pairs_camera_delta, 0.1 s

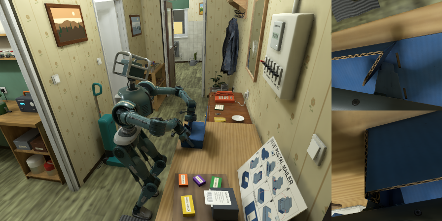R 191 243 1350, 63 74 22, 22 -44 87, 8. L 200 153 1538, 0 98 19, 65 -14 75, 0. Base. Camera 856, -7 -89 -44

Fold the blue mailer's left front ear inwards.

R: position x=+0 y=+4 z=+2 rotation rx=+0.1 ry=-0.6 rz=-0.1 grip=-8 | L: position x=-17 y=+7 z=-10 rotation rx=-2.7 ry=-3.9 rz=+0.0 grip=+1
